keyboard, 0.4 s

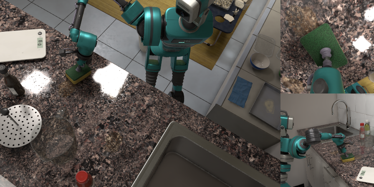R -204 997 641, -32 93 -19, -48 1 88, 40. Camera 1024, 8 88 47, 100 -9 0

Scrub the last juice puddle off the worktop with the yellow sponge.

> d2 r17 s3 k1
